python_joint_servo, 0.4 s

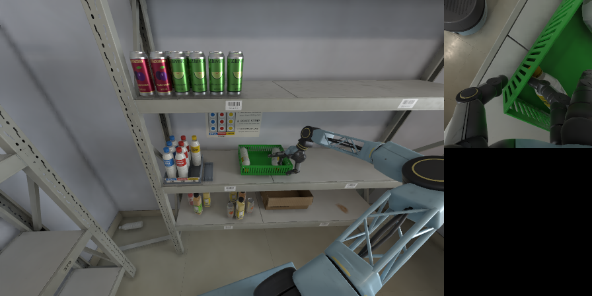R joints 85 61 74 92 -44 68 -23, 631 -410 986, 14 26 -96, 94 27 21, 39, tips 0 -33 176, 30 123 158, 0 30 178, -30 125 156. Torso joints 480. Base. Head -15 34. Camera 25 180 1650, 80 -22 -56, -27 -96 0
arm.servo_j([1.476, 1.073, 1.293, 1.600, -0.774, 1.190, -0.410])
arm.gripper.move(0.039)
arm.move_thumb(0.000, -0.033, 0.176)
arm.move_index(0.030, 0.123, 0.158)
arm.move_middle(0.000, 0.030, 0.178)
arm.move_ring(-0.030, 0.125, 0.156)
torso.move(0.480)
base.move(0.000, 0.000, 0.000)
head.move(-0.270, 0.594)

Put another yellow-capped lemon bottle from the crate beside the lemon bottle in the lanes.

arm.servo_j([1.442, 1.067, 1.292, 1.616, -0.776, 1.171, -0.367])
arm.gripper.move(0.042)
arm.move_thumb(0.000, -0.032, 0.176)
arm.move_index(0.030, 0.125, 0.157)
arm.move_middle(0.000, 0.032, 0.179)
arm.move_ring(-0.030, 0.125, 0.157)
